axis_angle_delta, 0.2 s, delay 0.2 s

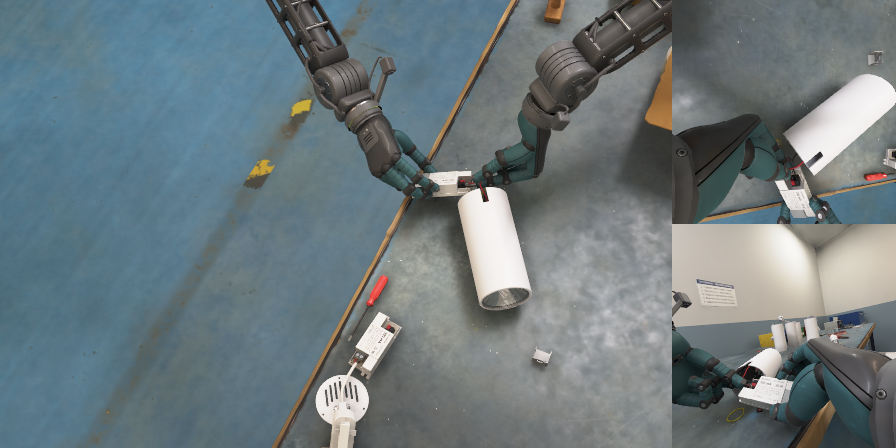R 484 205 46, 2 83 -56, 87 26 41, 34, tips 15 21 124, 24 70 125, 6 70 125, -10 44 56. L 459 285 58, 58 -69 -43, 7 -48 87, 0, tips 11 -42 125, 17 -50 125, 7 -44 68, -10 -41 60. Base. Camera 1242 498 1352, -42 -27 -87, -42 90 -8

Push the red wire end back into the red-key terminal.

right position: -0.1 0.1 0.1; rotation: 0.94 -0.04 0.34 0.2; gripper: 1.9; thumb: 0.5 3.7 -1.4; index: -0.2 -2.0 -0.6; middle: -0.1 -1.8 -0.7
left position: 0.2 -0.4 -0.1; thumb: 0.4 -0.7 -0.2; index: 0.1 0.5 -0.1; middle: 0.0 0.0 -0.1; ring: 0.0 0.0 0.0
base: 0.0 0.0 0.0
